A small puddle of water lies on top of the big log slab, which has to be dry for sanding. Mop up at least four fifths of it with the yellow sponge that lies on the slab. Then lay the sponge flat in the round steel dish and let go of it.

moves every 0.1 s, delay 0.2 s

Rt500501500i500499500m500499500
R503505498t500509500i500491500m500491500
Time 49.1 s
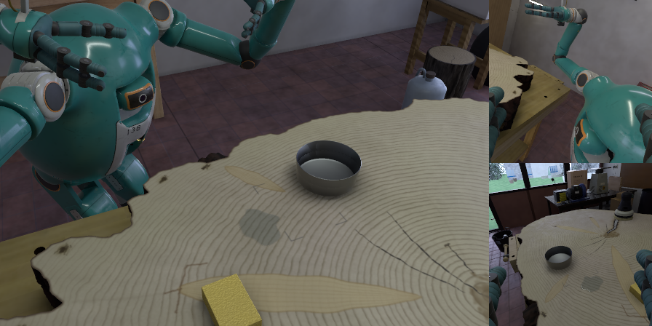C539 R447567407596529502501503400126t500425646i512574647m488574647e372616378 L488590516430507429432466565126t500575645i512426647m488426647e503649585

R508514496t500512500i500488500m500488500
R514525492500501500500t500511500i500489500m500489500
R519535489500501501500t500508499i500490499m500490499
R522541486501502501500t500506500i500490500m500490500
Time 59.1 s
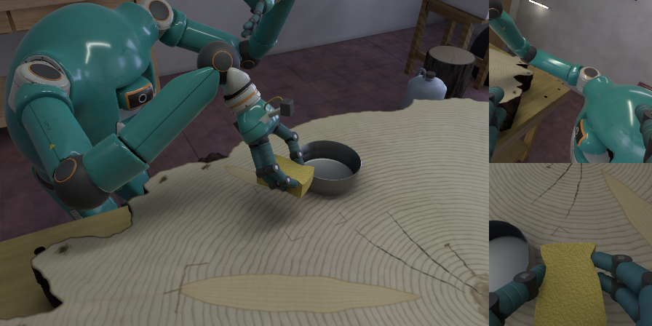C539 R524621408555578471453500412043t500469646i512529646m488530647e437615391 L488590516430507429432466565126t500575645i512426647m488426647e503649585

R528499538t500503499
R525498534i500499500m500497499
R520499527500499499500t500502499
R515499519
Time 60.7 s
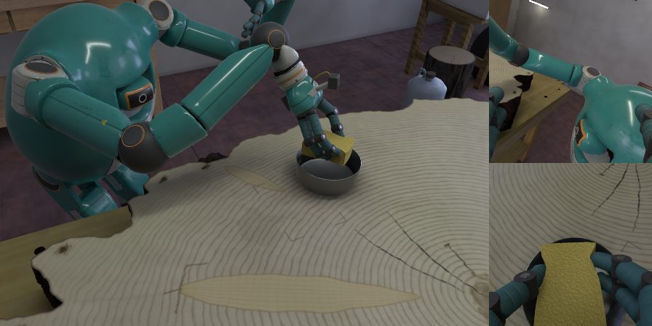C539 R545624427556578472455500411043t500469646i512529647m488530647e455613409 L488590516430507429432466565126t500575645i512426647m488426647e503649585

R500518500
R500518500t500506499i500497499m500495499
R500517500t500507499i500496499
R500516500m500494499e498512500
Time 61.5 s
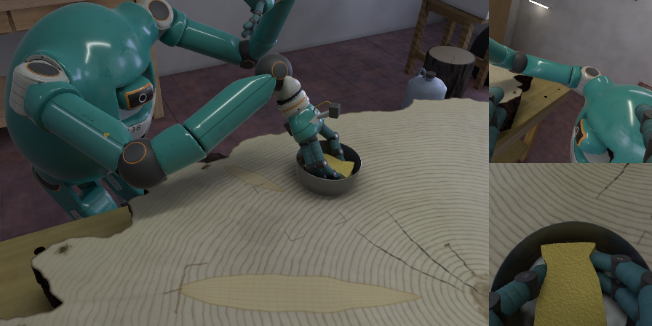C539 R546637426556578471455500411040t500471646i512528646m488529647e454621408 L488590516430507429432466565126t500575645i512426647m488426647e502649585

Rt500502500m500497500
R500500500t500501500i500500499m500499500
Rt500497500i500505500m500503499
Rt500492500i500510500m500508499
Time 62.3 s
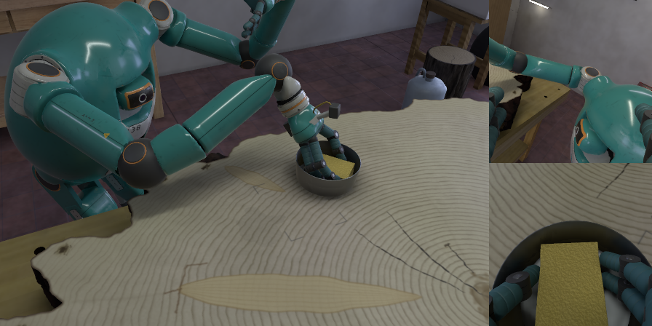C539 R546637426556578471455500411060t500461645i512539646m488537647e454621408 L488590516430507429432466565126t500575645i512426647m488426647e502649585

Rt500496500
R499496501m500506499
R498488501
R497480501
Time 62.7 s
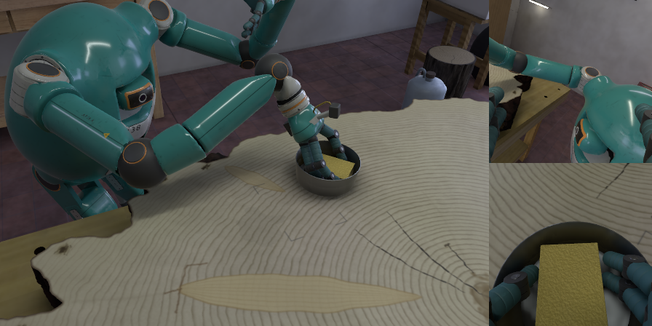C539 R546637426556578472455500411064t500459646i512540646m488540647e454620408 L488590516430507429432466565126t500575645i512426647m488426647e502649585

R496476502t500500499m500500501
R492474504t500502500m500497501
R485470507499500499500
R477468511499500497500e496483493
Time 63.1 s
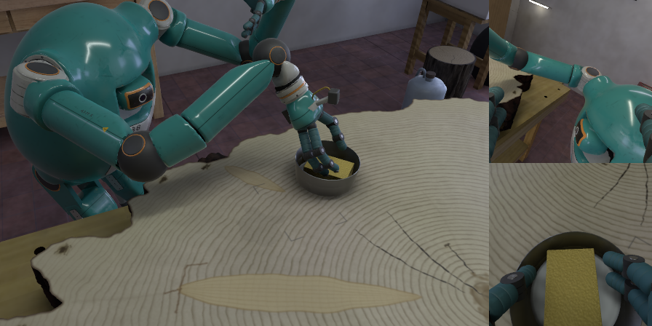C539 R544627428556578472455500411067t500457645i512540646m488543647e454615408 L488590516430507429432466565126t500575645i512426647m488426647e502649585

R468468517498500496500e490474487
R464469519498500496500e486463486
R465471517498500497500e484460488
R471477514499500498500e485463492
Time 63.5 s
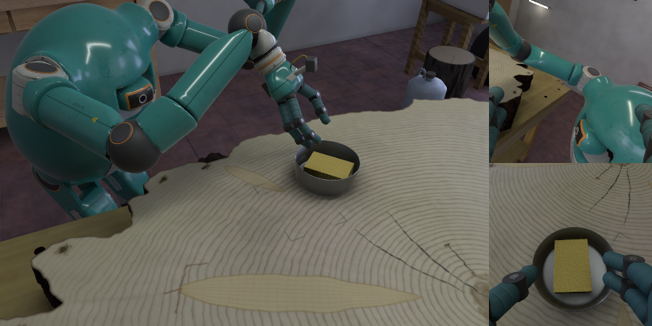C539 R531613434561573469455500411065t500459646i512540646m488541647e450604403 L488590516430507429432466565126t500575645i512426647m488426647e503649585

R479485510500500499500e488472495
R488490506500500499500e493483498
Re498494500
hold
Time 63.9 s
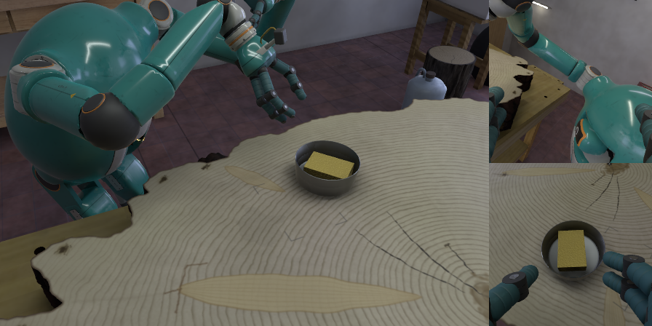C539 R522605439563571468455500411065t500459646i512540646m488541647e445592400 L488590516430507429432466565126t500575645i512426647m488426647e503649585

hold
hold
hold
hold
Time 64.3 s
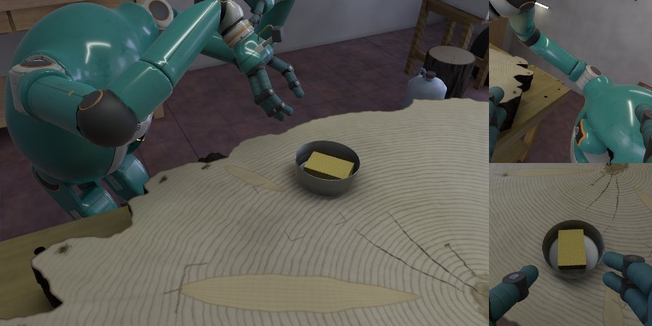C539 R522605439563571468455500411065t500459646i512540646m488541647e445592400 L488590516430507429432466565126t500575645i512426647m488426647e502649585

hold
hold
hold
hold
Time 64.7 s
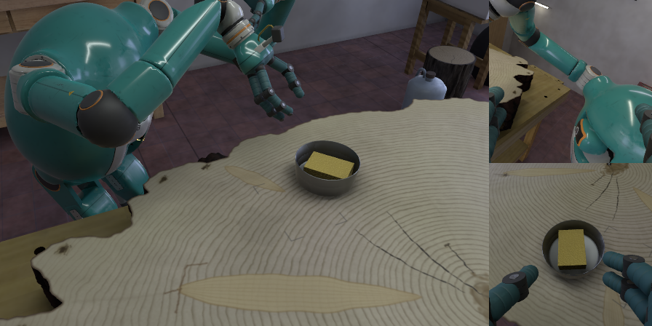C539 R522605439563571468455500411065t500459646i512540646m488541647e445592400 L488590516430507429432466565126t500575645i512426647m488426647e502649585

hold
hold
hold
hold
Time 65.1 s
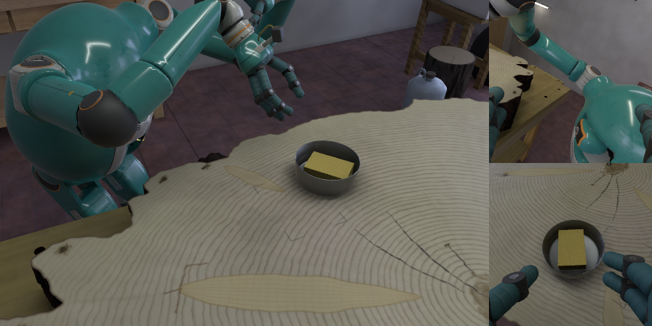C539 R522605439563571468455500411065t500459646i512540646m488541647e445592400 L488590516430507429432466565126t500575645i512426647m488426647e503649585

hold
hold
hold
hold
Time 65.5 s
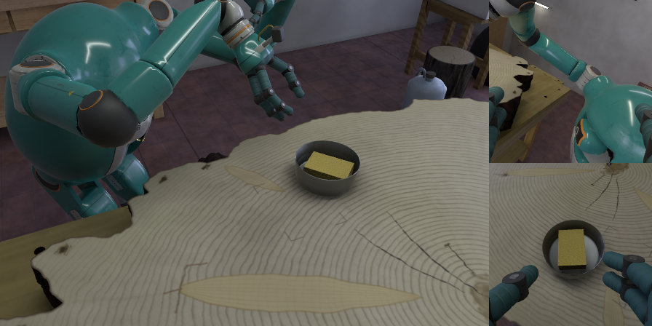C539 R522605439563571468455500411065t500459646i512540646m488541647e445592400 L488590516430507429432466565126t500575645i512426647m488426647e503649585

done
